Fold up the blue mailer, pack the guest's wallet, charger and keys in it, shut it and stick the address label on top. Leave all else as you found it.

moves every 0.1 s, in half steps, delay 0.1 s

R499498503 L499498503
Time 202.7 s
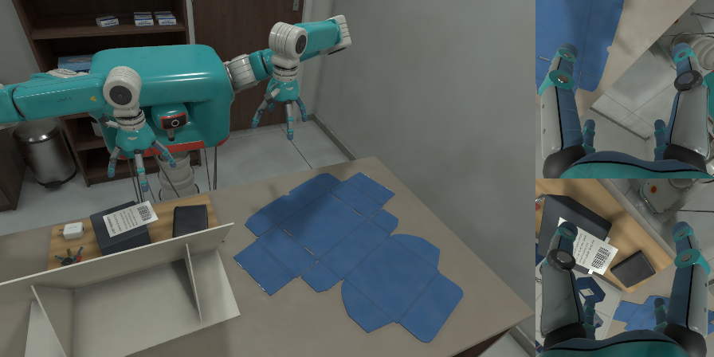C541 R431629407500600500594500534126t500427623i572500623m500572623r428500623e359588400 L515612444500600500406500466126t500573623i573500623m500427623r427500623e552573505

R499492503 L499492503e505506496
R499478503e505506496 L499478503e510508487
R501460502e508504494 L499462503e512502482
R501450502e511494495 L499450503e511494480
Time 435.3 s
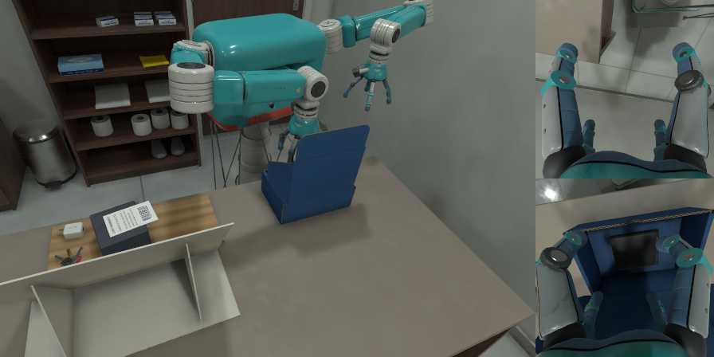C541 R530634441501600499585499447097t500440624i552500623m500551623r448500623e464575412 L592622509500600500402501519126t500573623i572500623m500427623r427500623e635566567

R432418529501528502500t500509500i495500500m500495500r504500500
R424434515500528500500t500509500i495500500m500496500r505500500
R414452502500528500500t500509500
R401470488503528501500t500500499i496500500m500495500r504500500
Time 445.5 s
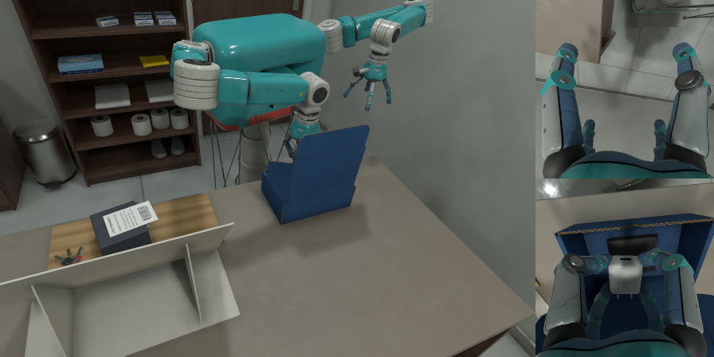C541 R535640441500600500590500456042t500472622i529500622m500528622r473500622e467574413 L592622509501600500402501519126t500573623i572500623m500427623r427500623e635566567

R553504481499490498500m502464479
R534502488499494498500m502464479
R517498495499496498500i463499478m502464479
Rm502464479
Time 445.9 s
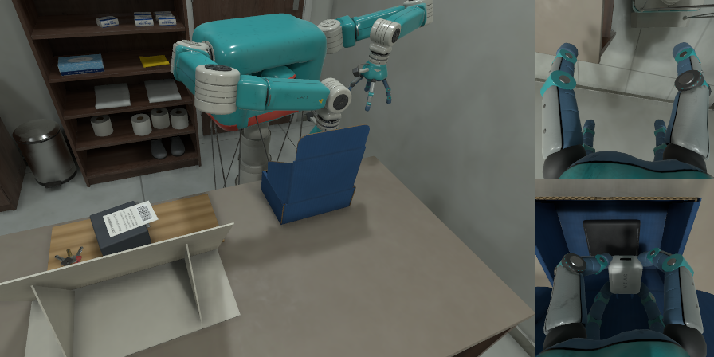C541 R546642437499600500593501462042t500472622i529500622m500528622r473500622e477577416 L592622509501600500402501519126t500573623i572500623m500427623r427500623e635566567

Rm502464479
Ri463499478m502464479r535499479
R498500501i463499478m502464479r535499479
R497518499i463499478m502464479r535499479
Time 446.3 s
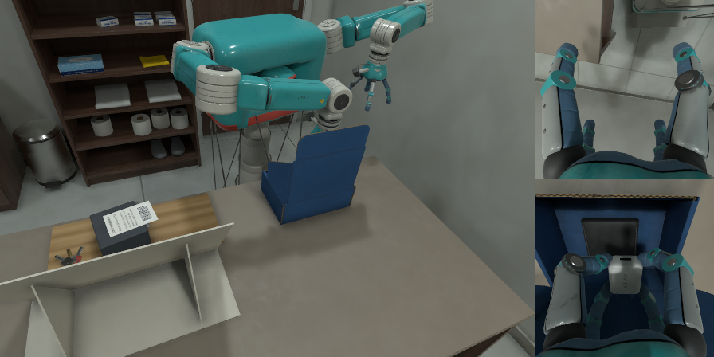C541 R546642437500600500593500463042t500472622i529500622m500528622r473500622e477577416 L592622509501600500402501519126t500573623i572500623m500427623r427500623e635566567

R497542497500502500500i463499478m502464479r535499479e501518497
R497568497i463499478m502464479r535499479e506530498
R497580499i463499478m502464479r535499479
R498574501i463499478m502464479r535499479
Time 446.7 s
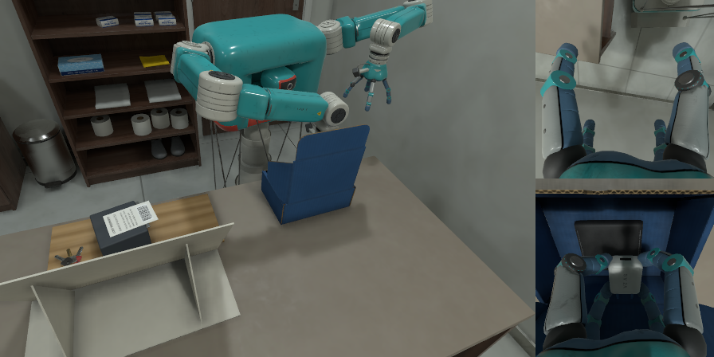C541 R546653436500600500593500462042t500472622i529500622m500528622r473500622e478581416 L592622509501600500402501519126t500573623i572500623m500427623r427500623e635567567

R498560501i463499478m502464479r535499479
R499540503i463499478m502464479r535499479
R501520502i463499478m502464479r535499479
R500506500i463499478m502464479r535499479
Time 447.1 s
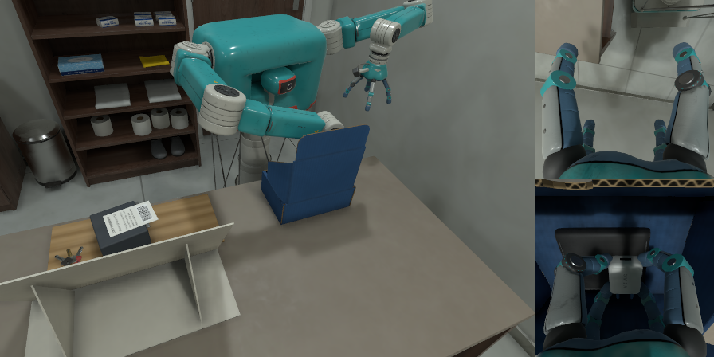C541 R546665436500600500593500462042t500472622i529500622m500528622r473500622e479589416 L592622509501600500402501519126t500573623i572500623m500427623r427500623e635567567

R498500501i463499478m502464479r535499479
Ri463499478m502464479r535499479
Ri463499478m502464479r535499479
Rt500521490i470499485m502471486r528499486
